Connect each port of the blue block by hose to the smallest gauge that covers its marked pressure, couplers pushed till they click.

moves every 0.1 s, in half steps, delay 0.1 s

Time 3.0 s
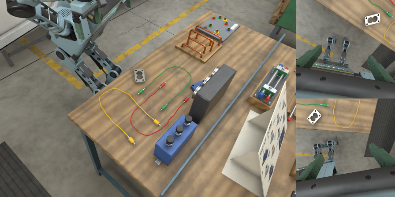C552 R448635436499600500461499408110e383617451 L489646519500600500461500408110e507628584

hold
B501499499
B504495495
B509489490
B514484485
B517479480
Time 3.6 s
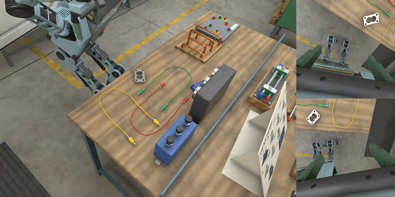C552 R447635433500600499460499408110e382617449 L489646516500600499460500408110e508628580

B520474476
B523471473
B526468470
B528465468
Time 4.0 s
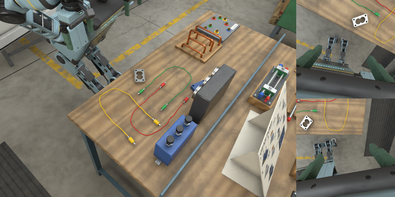C552 R441635417500600499454499411110e377617438 L489646497500600500454500411110e512628559

B529464466
B529463465
B529463466
B529464467
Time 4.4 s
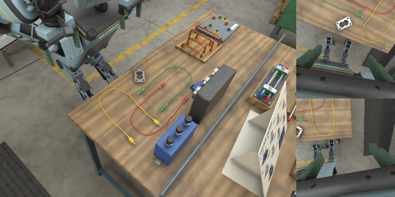C552 R431635395499600500445499417110e369617422 L486646469500600500445500417110e516628529

B527466468
B525468470
B523471473
B520475476
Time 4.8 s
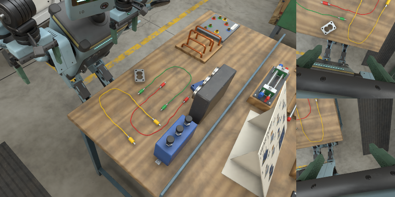C552 R418635373499600500436500423110e358617405 L480646440500600500436500423110e517628494

B517480480
B513485485
B509490490
B504494495
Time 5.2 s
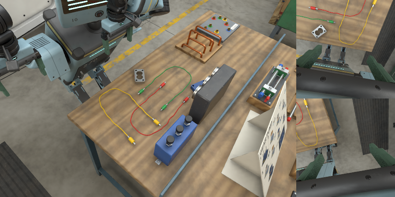C552 R410635363499600500432500427110e354617400 L477646427500600500432500427110e516628482

hold
hold
hold
hold
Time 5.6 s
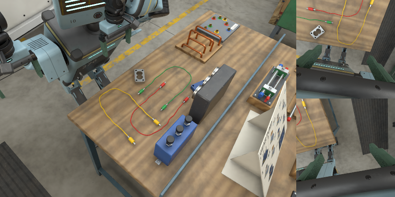C552 R409635362499600500432499427110e352617399 L475646425500600500432500427110e516628480

hold
hold
hold
hold
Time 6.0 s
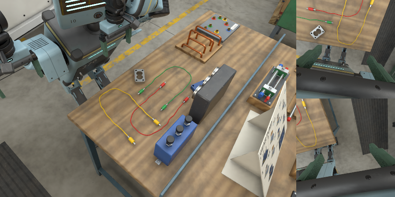C552 R409635361499600500431499427110e353617399 L476646425500600500432500427110e516628480

R500502500500500498460 L502500500500500500460
R496514498502500494460 L516500501498504498460
R488532497503502488460 L536502501498512496460e519500516
R484560495506504475460 L562500501493522493500e530500528
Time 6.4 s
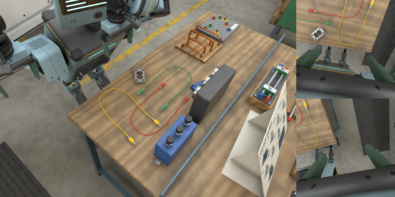C552 R408638361504600501431503428078e348621398 L480647425501600499429500430103e518628481

R483584493509506465460 L584500501491532489460e543506535
R493600493515506461470 L592510500487542487460e555518538
R508602495517506462500 L588522497485544487460
R520584498514504471500 L572530496487536489500
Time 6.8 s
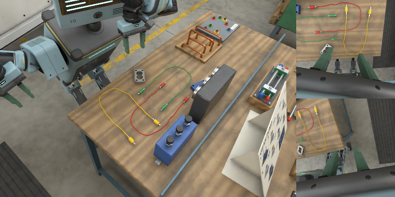C552 R406656360529596508432526432034e335638392 L496648426508599489414502450052e526630487

R526562500510502479500 L552534496489530491500
R524554500511502483500 L540534497491526493500
R532556501513500483500e498568476 L540540497490526495500
R554568502514500481500e497542490 L548562492486534495500
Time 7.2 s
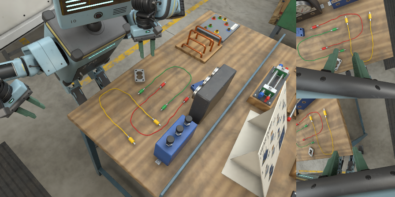C552 R412670360544588516436543436034e330662382 L507656425511597479405504470034e536638493

R573578506516500481500e503536488 L555584491484542495500
R587576513517496485500 L553594492484544497500
R596568516515494489500 L548594492484544499500
R600564520511494493500 L544594492484544503500e544588551
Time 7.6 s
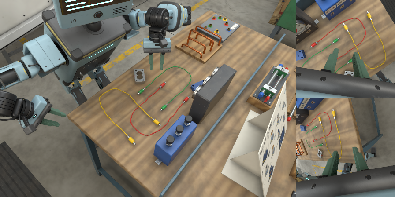C552 R431688363555578528445560442034e335677374 L520676423504593464400506504034e551658504

R602556524508494497500 L540590495484546505500e534582553
R603550530504494502500e610588443 L536584497487546507500
R605546534500494506500e611566455 L534582499489546507500
R605542536497496506500 L532580499489544509500
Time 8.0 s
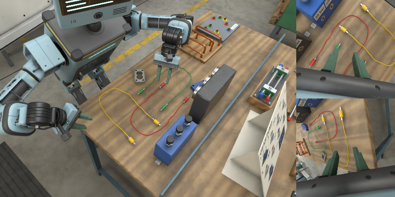C552 R451698368554577534448562442034e352693364 L527693422488589457406503534034e556671512

R603544538495496508500 L530586500491540509500
R601542538489496511500 L530590498495534508500
R602540540485498511500 L528588498497528506500
R600538540481500512500 L520568498496518504500
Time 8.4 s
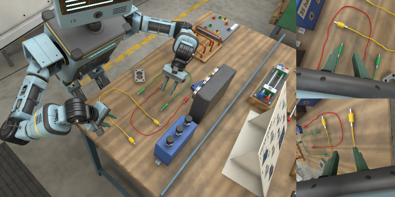C552 R474708377547583531445555437034e378702358 L534713422470586458419500559034e558686518

R598538540475502514500 L514542499498508500500
R597538538469504513500 L506518500
R597536534465504509500
R597532530458508507500e613476527
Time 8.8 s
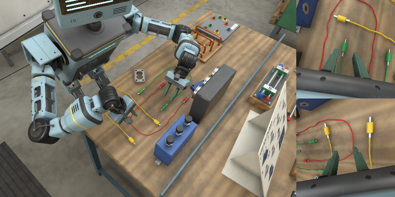C552 R495716386539591513440536429034e405703359 L536721422466585459423500564034e557693519

R596526526452510504500
R592516519450510500500
R579508514454510496500 L500500500
R557502507463508495500
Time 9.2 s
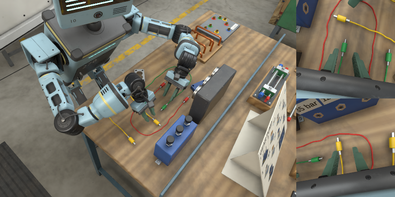C552 R516720392537590478434509425034e429697367 L536721422467585459423500564034e557693519

R532500503476506496500
R514500499
R504500500498500498500
hold
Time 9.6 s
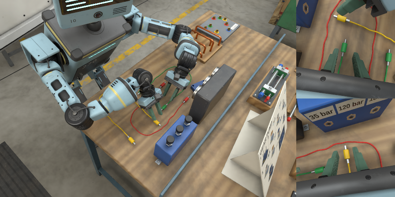C552 R523720393539585464432500427034e439694373 L536721422467585459423500564034e557693519

hold
R500508500 L498508496
R500518502500502500500 L495516490
R498532504 L491530483500500502500
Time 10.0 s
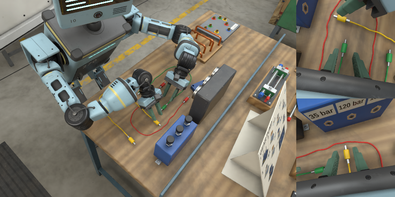C552 R523722393539585464431500427034e439695372 L536722421467585459423500564034e557693519

R498544504500504500500 L488542481
R500550502e496520502 L491550483e495518490
R502548504 L493550489e496518494
R500536502 L496538494e498514498
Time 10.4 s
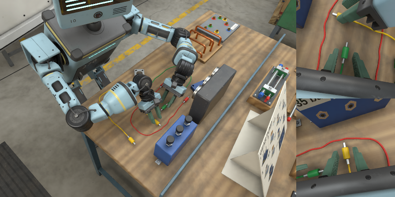C552 R523731394538585463430500429034e438699373 L534731418466585459423500564034e556697516

R498524500500500500466 L498526498500500500466
L500512500
hold
R500504498
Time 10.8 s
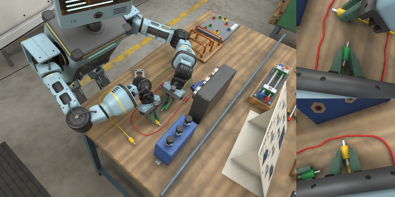C552 R522735395538584463430500429016e437702373 L534735417466584458423500563016e556699516

R500502498 L498502502
R497492492 L502492504502496502500
R493478485 L511476509502488502500
R484458473500496500500 L526454520504472502500
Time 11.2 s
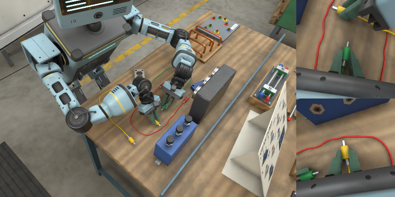C552 R522734393538585463430500429016e437702373 L534734418467585458421499562016e556699516

R475450460500494500500 L539446533506460502500
R471456444502494500500 L548448542506452503500
R470470432502494502500e447480466 L554456548506448503500
R474484424500494500500e445484468 L561466553504446504500
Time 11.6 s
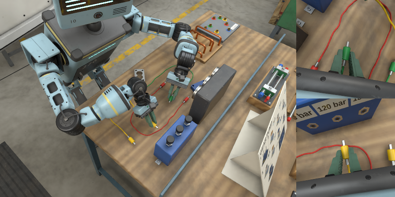C552 R517725383539585465433500426016e431698368 L543723425479586453406496534016e558693525

R480496423e452492476 L565474557502444504500
R489504439500498500500 L571484558502444502500
R497504460 L575488558502444500500
R501504482 L575498554500444498500
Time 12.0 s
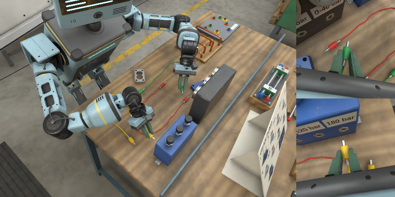C552 R513724369540585466435500424016e421695362 L558718438499586450401494492016e558689539

R502502494 L576504552500444496500e492490549
R500500500 L574508546500442496500e493490539
L572510542500442494500
L569518534502446494500
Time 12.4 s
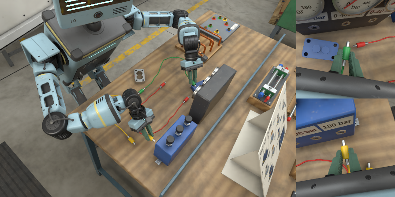C552 R513724367540585466435500424016e420696362 L574719449523586454413496451016e556687549

L568522527502450496500
L553520516502464498500
L537516507500478498500
L518508503500490498500
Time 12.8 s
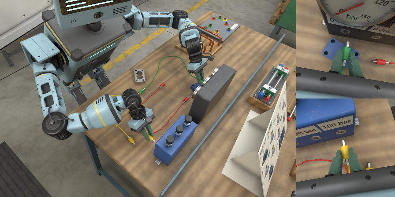C552 R513724367540585466435500424016e420696362 L587723454538585464433499426016e556688550

hold
hold
R506500498 L506502496500498500500
R511500493 L513504489
